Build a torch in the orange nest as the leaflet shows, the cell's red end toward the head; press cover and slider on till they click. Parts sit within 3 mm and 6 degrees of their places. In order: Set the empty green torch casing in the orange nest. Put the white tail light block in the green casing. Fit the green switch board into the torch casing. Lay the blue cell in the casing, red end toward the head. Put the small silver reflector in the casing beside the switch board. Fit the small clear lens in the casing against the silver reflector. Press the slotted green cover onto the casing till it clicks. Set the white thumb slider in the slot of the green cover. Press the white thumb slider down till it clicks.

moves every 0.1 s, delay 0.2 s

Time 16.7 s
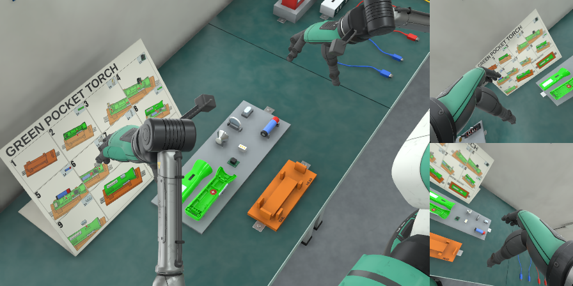C551 R558716474501600501425500566096t515488623i521606624m504606625r487607622l472604602e648706483 L469708402499600500575501433096t515512623i521394624m504394625r488393622l472396602e494708315

hold
R501496499 L501496500
R501488499e493502498 L501487499e501500507
R501478499501500501500e490499496 L501478499501500501500e503496511
R501473499e490494495 L501473499e505490512
R501476499e490492495 L501475499e505489512
R500480500e491492494 L500479500e505489511
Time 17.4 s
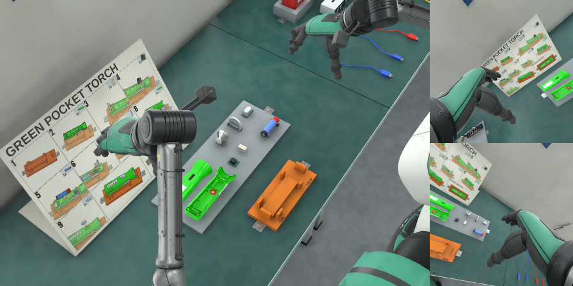C551 R558709474500600501425499566096t515488623i521606624m504606625r487607622l472604602e645706482 L469701402499600501575502433096t515512623i521394624m504394625r488393622l472396602e495707318

R499484501500500499500e493492494 L499485501499500500500e506489509
R498490501e495495493 L499491501e506492506
R499497500e496502495 L499498501499500499500e504500506
hold
R500502500
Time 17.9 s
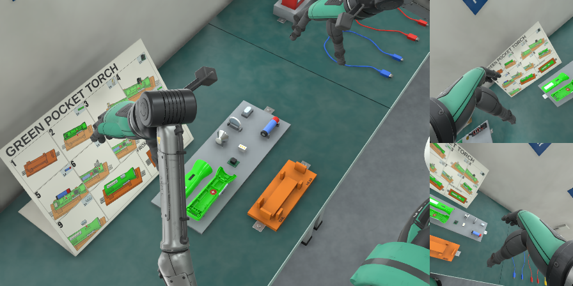C551 R558700474501600501425500566096t515488623i521606624m504606625r487607622l472604602e641702479 L469693402499600501575501433096t515512623i521394624m504394625r488393622l472396602e497701323

R499499501500500500500
hold
hold
Ri498500500m500487500r500495501
Ri496500500m500461491r500472499l501485506
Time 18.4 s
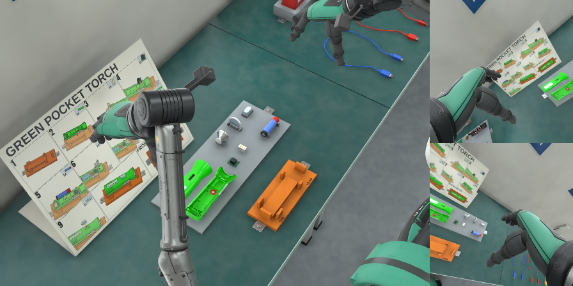C551 R558701475501600501425500567096t515488623i521606624m504606625r487607622l472604602e641703478 L469693402500600500575500433096t515512623i521394624m504394625r488393622l472396602e498702324

R500499500i495500500m501444468r501441477l505454502
Rm502456454r502443452l507438477
Ri498500500m502480462r504470449l505456453
Rl502485461
Rl501500480
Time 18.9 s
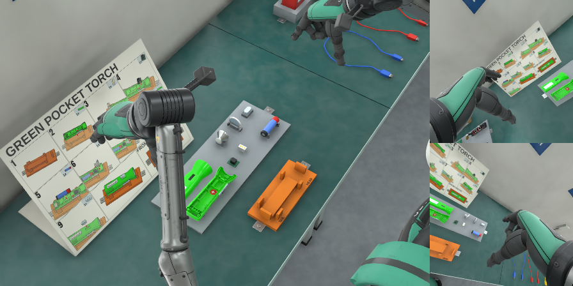C551 R558701475501600501425500567072t515488623i516604624m505545586r490541585l477544592e641703478 L469693402500600500575500433096t515512623i521394624m504394625r488393622l472396602e498702324

Rm500500498
R499501499t500504501i500496501r500500499l501500497
R495505496t500510502i500490502e502496501
R490513492499499500500t500512501i500488501e501496501
R483522486499498500500t500513500i500487500e494503499
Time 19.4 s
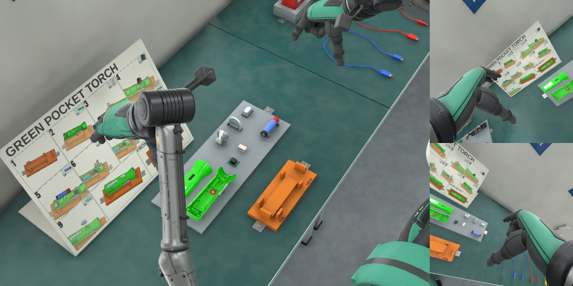C551 R557701474501600501425500567068t515490624i515602625m506544574r490540566l479539560e641703478 L469693402500600500575500433096t515512623i521394624m504394625r488393622l472396602e498702324

R477530481500498500500t500510500i500489500
R472535478500498500500t500504500i500495500
R470538477500498500500t500501500 L500500500
R469538476500498501500t500505500i500495500m500500499r500500499l500500499
R470539476500498501500t500503500i500499500m500499500r500499500l500500499
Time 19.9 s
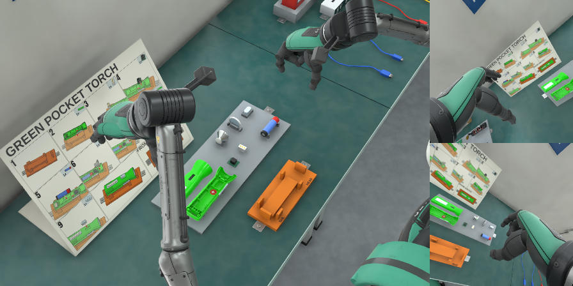C551 R546716466501600500423501564044t515506625i515586626m506544574r490540566l479539560e636706477 L469693402500600500575500433096t515512623i521394624m504394625r488393622l472396602e498702324

R470538476500498501500t500503500i500497500r500499500
R471538476500498500500i500501500r500500501l500500501
R470538477500498500500
R470539477500498501500e478513487
R470538476500498501500
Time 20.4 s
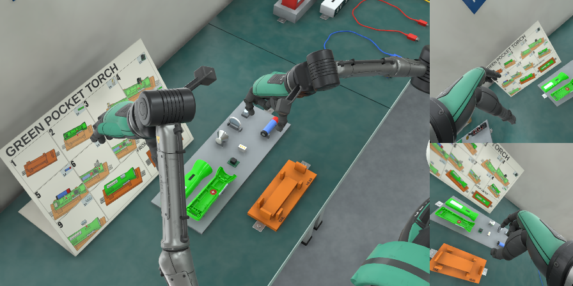C551 R530736454501600500421501561038t515509625i515583626m506543574r490540566l479539559e623715472 L469693402500600500575500433096t515512623i521394624m504394625r488393622l472396602e498702324

R470538476
R470538477500498501500
R471537478
R473534479500498501500
R477529482500498501500
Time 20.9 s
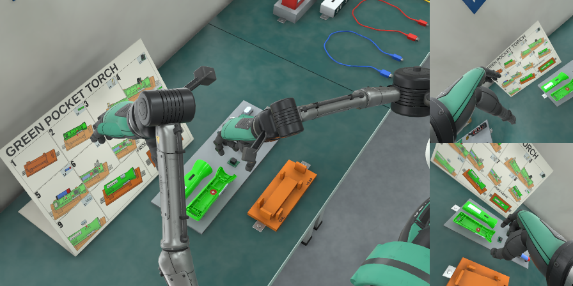C551 R514756441501600499419501559039t515510625i515584626m506543574r490540567l479539560e611723463 L469693402500600500575500433096t515512623i521394624m504394625r488393622l472396602e498702324

R484520488
R491511493
R496504498e497498498
R499501500
hold
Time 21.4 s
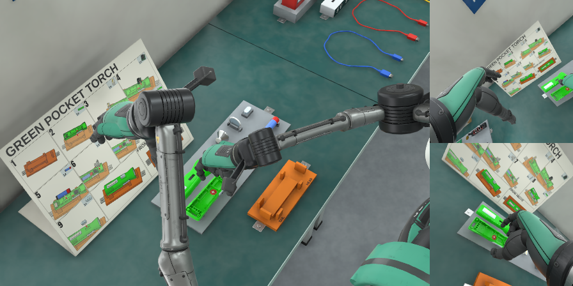C551 R504768434500600499418501557039t515510625i515584626m506543574r490540567l479539560e603727455 L469693402500600500575500433096t515512623i521394624m504394625r488393622l472396602e498702324

R501500500500499500500
hold
hold
R497504500i500499500
R494508500501501500500t500504500i500495500
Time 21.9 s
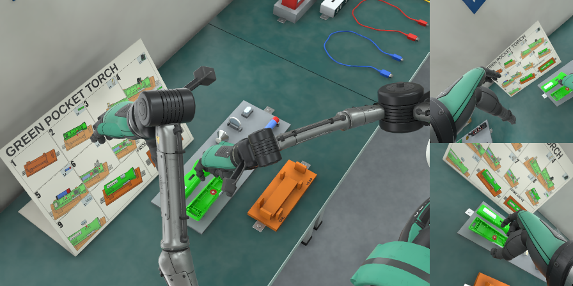C551 R504768434500600499417501556039t515510625i515584626m506543574r490540567l479539560e603726455 L469693402500600500575500433096t515512623i521394624m504394625r488393622l472396602e498702324

R492512500
R492514501t500504500i500495500
R495515501t500503500i500495500
R497513500t500503500i500495500
R499510500t500504500i500495500
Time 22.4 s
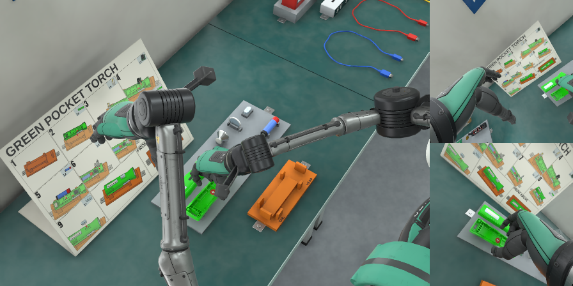C551 R501773435501600500418501557032t515513625i515579626m506543574r490540567l479539560e601727453 L469693402500600500575500433096t515512623i521394624m504394625r488393622l472396602e498702324

R500507500t500504500i500495500
R500504500t500505500i500495500
Rt500505500i500495500m500501500
Rt499500500i500497500
Rt500504499i500495499r500500499l500500499
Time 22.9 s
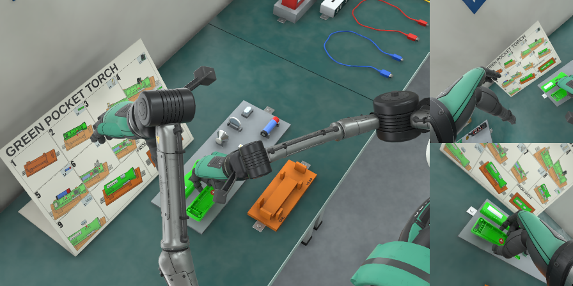C551 R500778435500600500418500557023t515519625i516571626m506543574r490540567l479539560e601729451 L469693402500600500575500433096t515512623i521394624m504394625r488393622l472396602e498702324

Rt501509498i501491498m500500497r500500497l500500497
Rt501513498i501489497l501500497
Rm500500497r500500497l501501497
Rt501513498i501488497m500500497r500500497l501501497
R500498500m500500497r500500497
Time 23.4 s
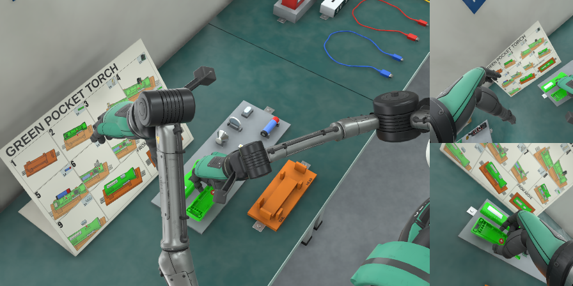C551 R500778435500600500418500557021t515520624i515569625m506544571r490540564l479539557e601729451 L469693402500600500575500433096t515512623i521394624m504394625r488393622l472396602e498702324

R500495500m500500497r500500497l500500498
R500492500
R500487500m500500497r500501497l500500498
R501483500
R506481501m500500497l500501498
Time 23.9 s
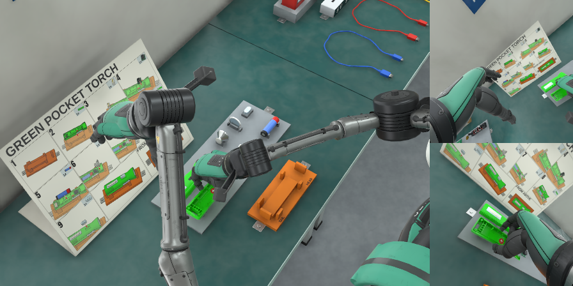C551 R500776435500600500418500557021t515520624i515569625m507544567r490540560l479540554e601729451 L469693402500600500575500433096t515512623i521394624m504394625r488393622l472396602e498702324

R513481501r499501498e506494511
R524484502500501499500e515497516
R535489502m500501499r500501499l500501499e524501519
R543494503e533504520
R547497503t500512498m500501499r500502499
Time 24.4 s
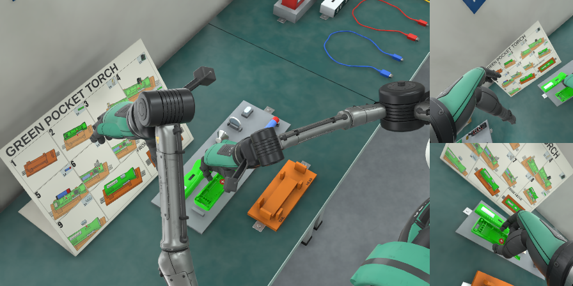C551 R508767435501600500418500558021t515520624i515569625m507544564r490542556l478541551e604726456 L469693402500600500575500433096t515512623i521394624m504394625r488393622l472396602e498702324

R548499503
R548501502499500499500
R545501503
R541501503
R530503502
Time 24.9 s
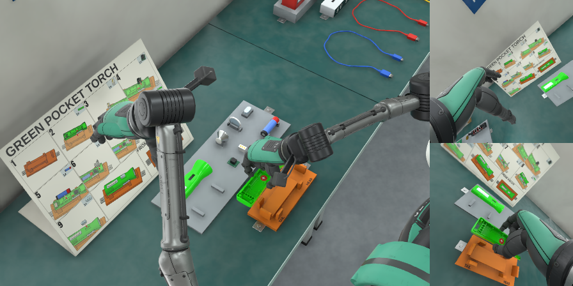C551 R532765437500600500418500558022t515520624i515569625m507545563r490543556l478542551e623728465 L469693402500600500575500433096t515512623i521394624m504394625r488393622l472396602e498702324

R519505501
R509506500
R503507500
R500505500
R500503500
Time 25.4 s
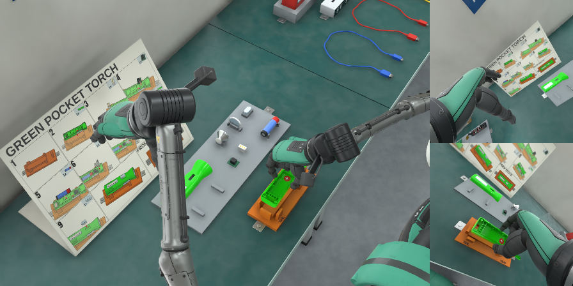C551 R543768438501600500418500558022t515520624i515569625m507545563r490543556l478542551e635729468 L469693402500600500575500433096t515512623i521394624m504394625r488393622l472396602e498702324

hold
hold
R500500500
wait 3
R501501500498500501500
R501503501497500503500e508497503
R501505502496500503500
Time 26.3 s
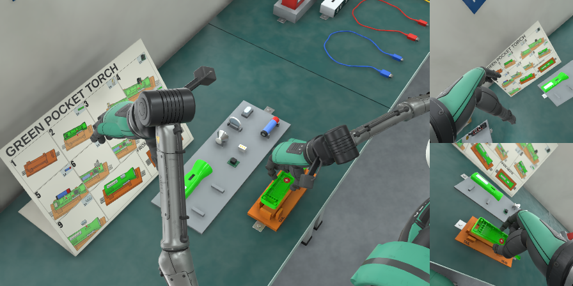C551 R543769438501600500418501558022t515520624i515569625m507545563r490543556l478542551e636729468 L469693402500600500575500433096t515512623i521394624m504394625r488393622l472396602e498702324

R502506502496500503500
R502508501497500503500
R501508500498500502500
R500508500
R500506500
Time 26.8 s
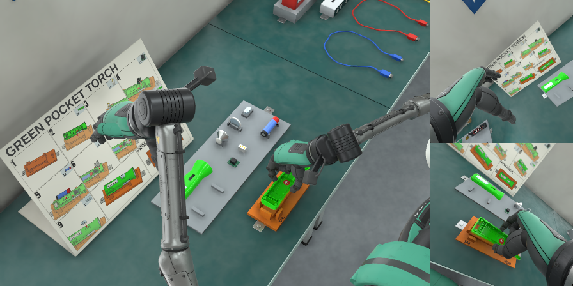C551 R543772438496600494418500558022t515520624i515569625m507545563r490543556l478542551e640729469 L469693402500600500575500433096t515512623i521394624m504394625r488393622l472396602e498702324

R500505500502500499500
R500504500504500497500
R500502500504500497500
R500501500503500498500
R500500499502500499500
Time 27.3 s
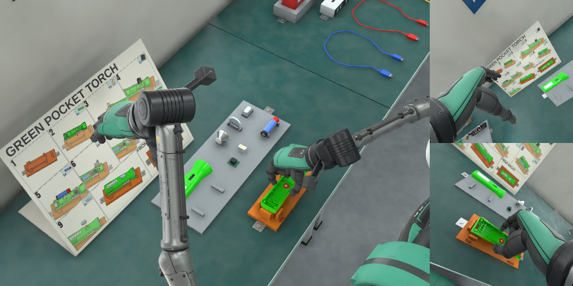C551 R543775438497600495418500558022t515520624i515569625m507545563r490543556l478542551e640730468 L469693402500600500575500433096t515512623i521394624m504394625r488393622l472396602e498702324

R500500499502500499500
hold
hold
R500500500t500509498i501491498
Rt500503500i500497500
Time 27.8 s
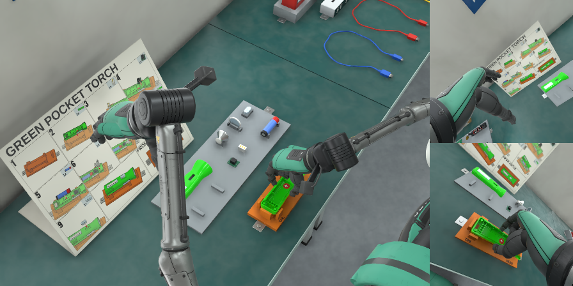C551 R543776438500600500418500558022t515520624i515569625m507545563r490543556l478542551e638730467 L469693402500600500575500433096t515512623i521394624m504394625r488393622l472396602e498702324

Rt500499500i500501500
R500500500t500499500i500501500
R500499500t500498500i500502500
R500498500t500498500i500502500
R500494500t500496500i500505500m500499502r500499501l500499501
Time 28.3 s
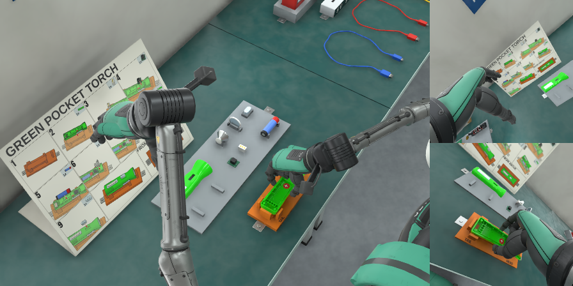C551 R543776438500600500418500558024t514519625i515571625m507545563r490543556l478542551e638730467 L469693402500600500575500433096t515512623i521394624m504394625r488393622l472396602e498702324

R500491500t500498500m500499505r500499502
R500487500t501500500m500500506r500498506l501498505
R500484501500499500500m500500506r500499504l501499504
R498483504500493500500m500500506r500499506l501499506
R495484509500484500500i501501500m500499505r500499505
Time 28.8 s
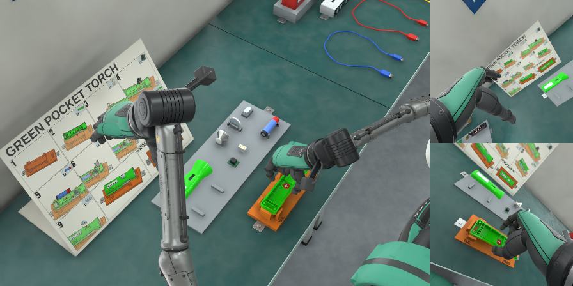C551 R543771438500600500418500558029t515516625i514576625m507544568r490541560l478540554e637730468 L469693402500600500575500433096t515512623i521394624m504394625r488393622l472396602e498702324

R489488517500474500500r500499503l500499503
R485492524500467501500r500500502
R481495530500464501500r500500501l500500501
R479497533500463502500
R478499535500463502500
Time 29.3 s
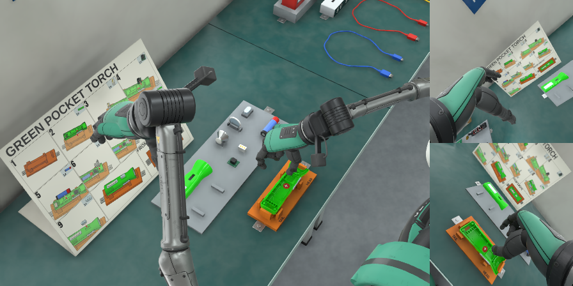C551 R538765446500600500402500520029t515516625i515577626m507543574r490540565l478539559e641722472 L469693402500600500575500433096t515512623i521394624m504394625r488393622l472396602e498702324

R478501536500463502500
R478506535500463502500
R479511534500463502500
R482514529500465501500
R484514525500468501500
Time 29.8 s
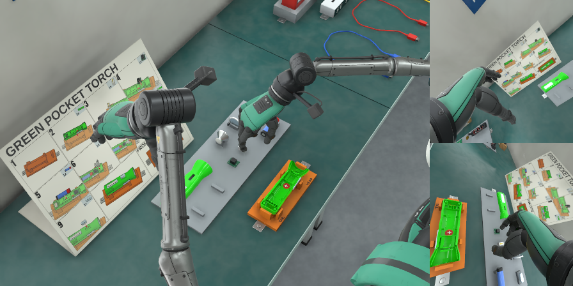C551 R527767464498600499411498454029t515516625i515577626m507543574r490540566l478539560e633717474 L469693402500600500575500433096t515512623i521394624m504394625r488393622l472396602e498702324

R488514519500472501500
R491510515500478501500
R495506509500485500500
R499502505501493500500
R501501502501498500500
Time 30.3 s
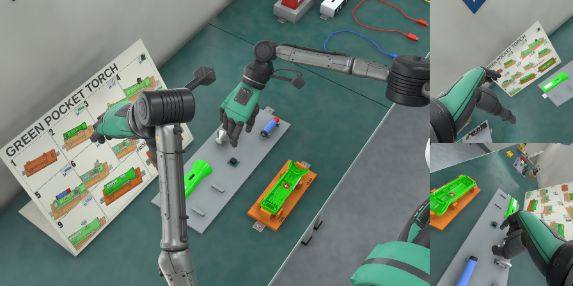C551 R520773473497600495444494417029t515516625i515577626m507543574r490540566l478539560e608716465 L469693402500600500575500433096t515512623i521394624m504394625r488393622l472396602e498702324

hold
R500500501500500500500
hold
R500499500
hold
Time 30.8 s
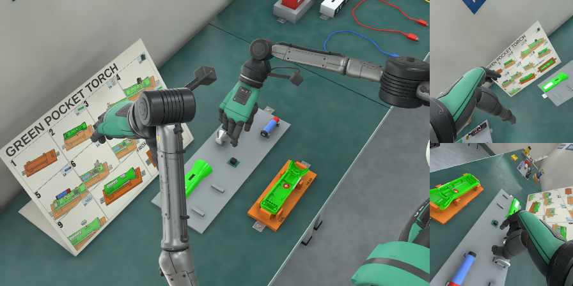C551 R520773474497600495448494415029t515516625i515577626m507543574r490540566l478539560e603715462 L469693402500600500575500433096t515512623i521394624m504394625r488393622l472396602e498702324

R501500500
R500497501500504500500t500505500i500495500
R500490501500511500500
R499487502500520500500t500505500i500495500e529502517
R499489505499528501500t500504499i500496499e536502518
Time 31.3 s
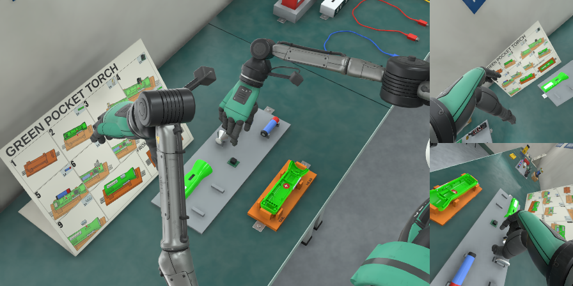C551 R520772475497600495444495417025t515519625i515574626m507543574r490540566l478539560e604715463 L469693402500600500575500433096t515512623i521394624m504394625r488393622l472396602e498702324

R499492506499533501500t500501500i500499500
R499495507499535501500t500503499i500496499
R498498507499536501500t500508499i500492499m500500498r500500498l501500498
R498499507499536501500t500501500i500499500m499500500r499500500l501500500
R498501507499535501500t499497501i499504501m500500501r500500501
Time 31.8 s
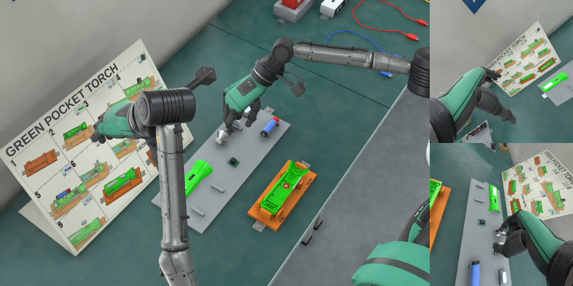C551 R519768477496600497412495452018t515523624i516570625m507543574r490540566l478539560e621716471 L469693402500600500575500433096t515512623i521394624m504394625r488393622l472396602e498702324

R498504507499535500500l500500501
R498507506499535500500
R498508506500535500500t500499500i500501500
R498507505500532500500e495504497
R498504504500525501500
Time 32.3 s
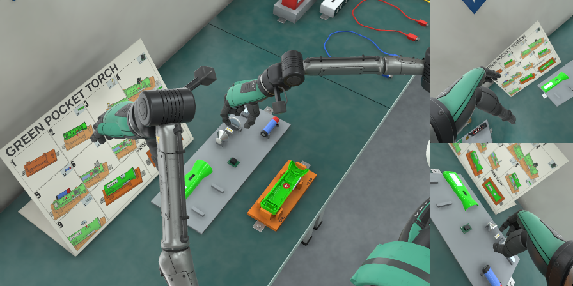C551 R518770482495600500402495520019t515523625i515571626m507543574r490540566l479539560e628716473 L469693402500600500575500433096t515512623i521394624m504394625r488393622l472396602e498702324

R499502502500516500500
R500502501500508500500
R500500500
hold
hold
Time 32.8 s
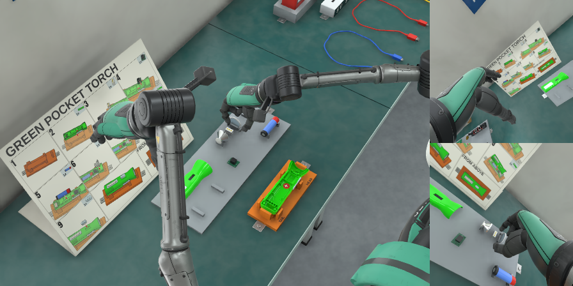C551 R517772483494600501414494551019t515523624i515571625m507543574r490540566l479539560e626718472 L469693402500600500575500433096t515512623i521394624m504394625r488393622l472396602e498702324

hold
R495505502501502499500t500506500i500495500
R489510505501505498500
R488514505501506498500t500505500i500494500
R491514504501505499500t500505500i500494500
R495513502t500504500i500494500
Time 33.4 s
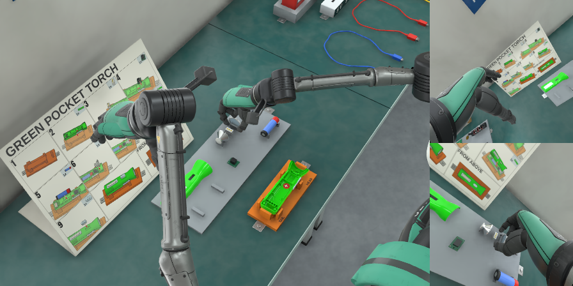C551 R515774484496600502416495554013t515527625i515567626m507543574r490540566l479539560e623719471 L469693402500600500575500433096t515512623i521394624m504394625r488393622l472396602e498702324

R498510501t500504500i501494500
Rt500505500i501494500
R501503500t501504499i501495499
Rt501508497i501491497m500500497r500500497l500500498
Ri501492497
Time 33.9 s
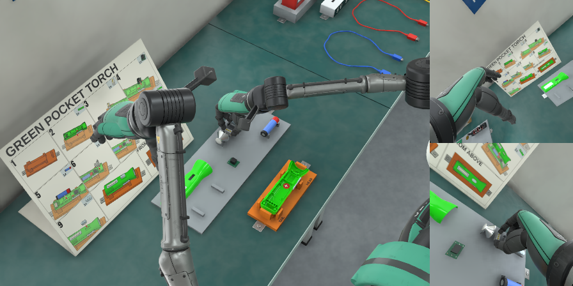C551 R513780485497600503418496557007t515531625i516562627m507543574r490540566l479539560e619721468 L469693402500600500575500433096t515512623i521394624m504394625r488393622l472396602e498702324

Rm500500497r500500497l501500497
Rm500500497r500500497
Rm500500497r500500497l501501497
R500499500
R500498500t501507498i501494498m500500497r500501497l500500498
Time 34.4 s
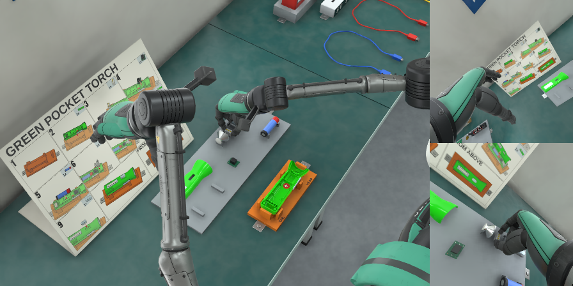C551 R513780485497600503418495557006t515530624i515561626m507544571r490540562l479539556e619721468 L469693402500600500575500433096t515512623i521394624m504394625r488393622l472396602e498702324

R500495500m500500497l500501498
R500492501
R500487500r499501499
R500483499
R502480493
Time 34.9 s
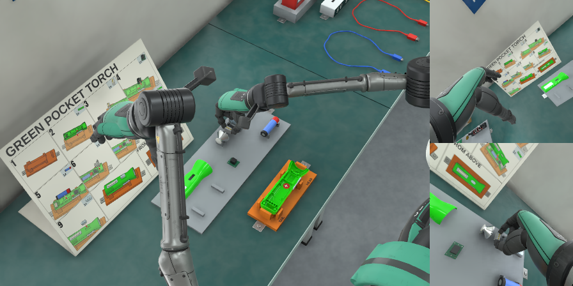C551 R513779486497600503418496557007t515531624i516561626m507544566r491541559l479541553e619721468 L469693402500600500575500433096t515512623i521394624m504394625r488393622l472396602e498702324

R505481485e506492506
R510484472
R515489460
R519494451
R520497447
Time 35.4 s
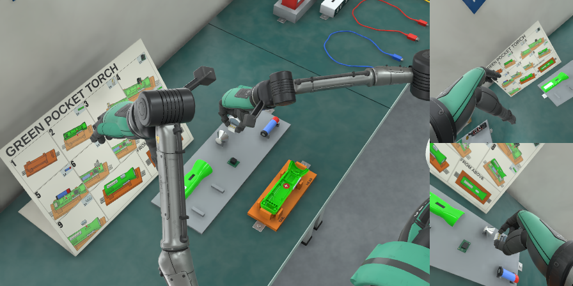C551 R516769477496600504418495557007t515531624i516561626m507544566r490542558l479541553e622718471 L469693402500600500575500433096t515512623i521394624m504394625r488393622l472396602e498702324

R521499444e504506498
R521500444499500499500e501506497
R521501445e498508495
R520501445e494511493
R519500448e491511492
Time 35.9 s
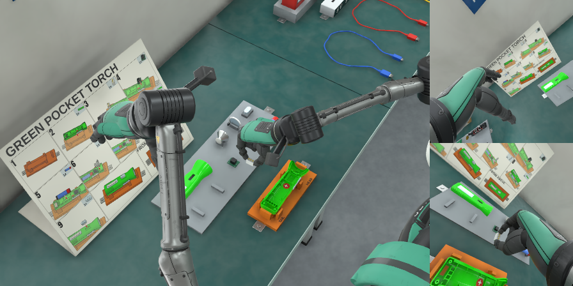C551 R526768450496600504418495558007t515531624i516561626m507544566r490542558l479541553e626721470 L469693402500600500575500433096t515512623i521394624m504394625r488393622l472396602e498702324

R517500453e490511491
R513500466e491508492
R508500478e494505494
R504501490e497503497
R501501497e499501499
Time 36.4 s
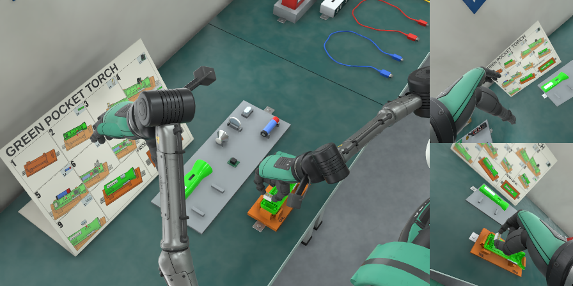C551 R535768427497600504419495558007t515531624i516561626m507544566r490542558l479541553e622726467 L469693402500600500575500433096t515512623i521394624m504394625r488393622l472396602e498702324

hold
hold
hold
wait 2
R500500500
hold
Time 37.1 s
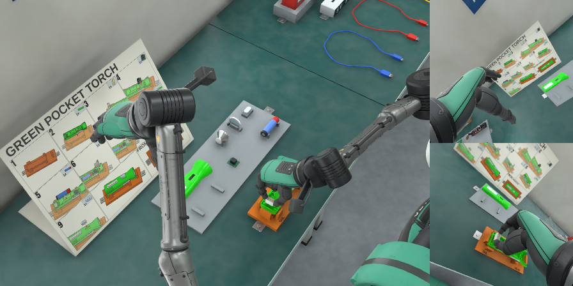C551 R535768425497600503418496558007t515531624i516561626m507544566r490542558l479541553e622727466 L469693402500600500575500433096t515512623i521394624m504394625r488393622l472396602e498702324

hold
R500502500501501500500
R500505500503501499500
R501507500503501498500
R501507500503501499500
R500507500
R500505500
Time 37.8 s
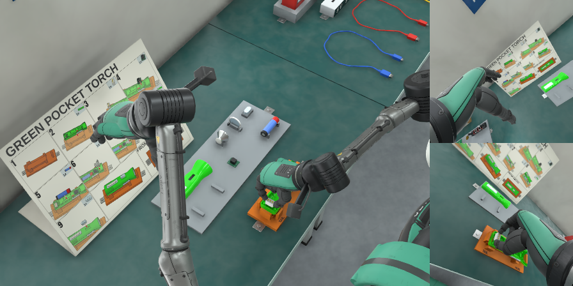C551 R535770426499600507419495559007t515531624i516561626m507544566r490542558l479541553e620727465 L469693402500600500575500433096t515512623i521394624m504394625r488393622l472396602e498702324

hold
R500501500
hold
hold
hold
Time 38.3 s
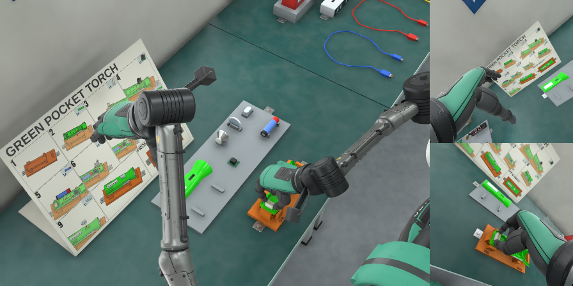C551 R535772426499600508419494559007t515531624i516561626m507544566r490542558l479541553e620728464 L469693402500600500575500433096t515512623i521394624m504394625r488393622l472396602e498702324

Rt500503499i500497499
R501500500t500499500i500499500
Ri500501500
Rt500499500i500502500
R500499500t500498500i500502500
R500498500t500497500i500503500
R500494500t500497500i499504500
